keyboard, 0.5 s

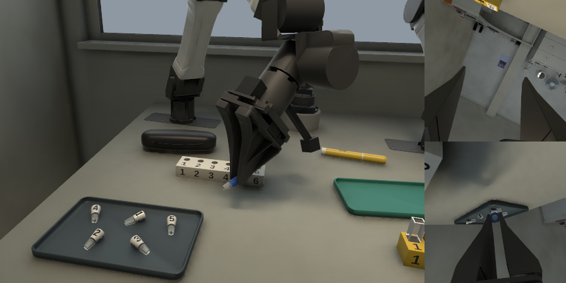R 46 230 426, -55 72 -42, 62 2 -78, 12. L 424 167 386, -39 24 -89, 92 22 -34, 75. Camera 1083, 1 38 92, 100 -2 0

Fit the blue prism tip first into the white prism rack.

R> a3 r10 w8 i2 e2 l7 x10
